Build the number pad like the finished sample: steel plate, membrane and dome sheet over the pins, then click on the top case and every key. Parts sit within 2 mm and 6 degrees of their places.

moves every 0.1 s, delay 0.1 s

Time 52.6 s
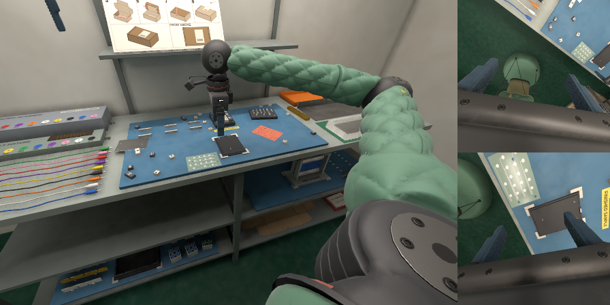C537 R491586391499600499481501598094e614554379 L411512340500600500577500563110e346487235

Re497496502
R499497498
hold
hold
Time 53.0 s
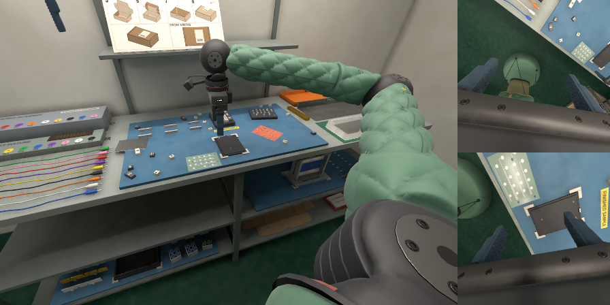C537 R490585391500600499481501598094e614552379 L411512340500600500577500563110e346487235

R500498499501500500500
hold
hold
hold
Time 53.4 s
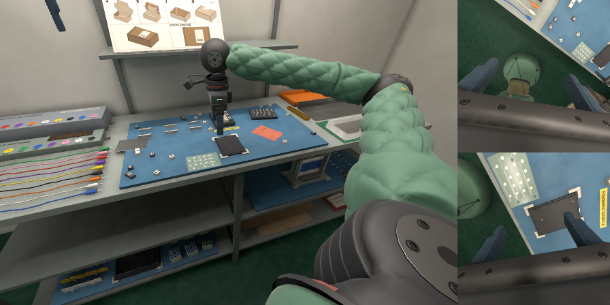C537 R490585391500600500481500598094e614552379 L411512340500600500577500563110e346487235

R486500500
R472501502500500499500
R456503505
R448504506
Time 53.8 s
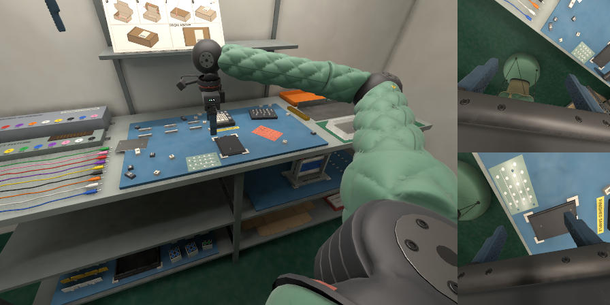C537 R483586392500600500481500598094e608552383 L411512340500600500577500563110e346487235

R444505506e446496523
R444506506
R444506507
R444508506
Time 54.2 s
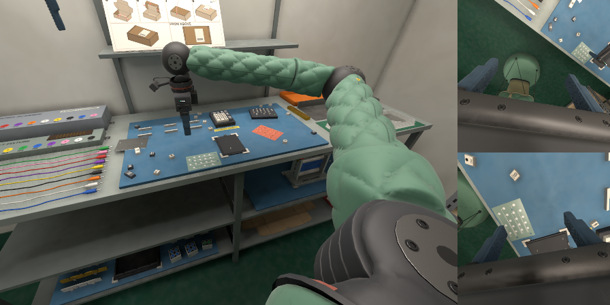C537 R463588395501600500481500598094e588550391 L412512340500600500577500563110e346487235

R444510506
R443511507
R444513507e442506509
R444514506e444504506
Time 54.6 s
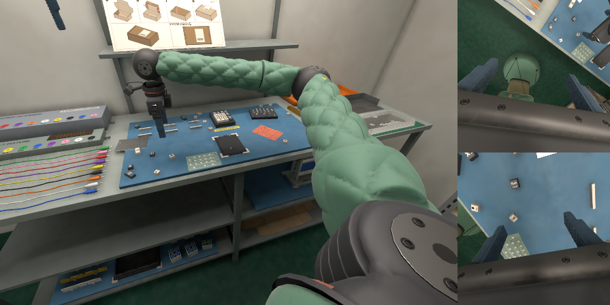C537 R438593399501600499481501598094e566551397 L412512340500600500577500563110e347486235

R444515506
R444517506
R443514507
R445515507
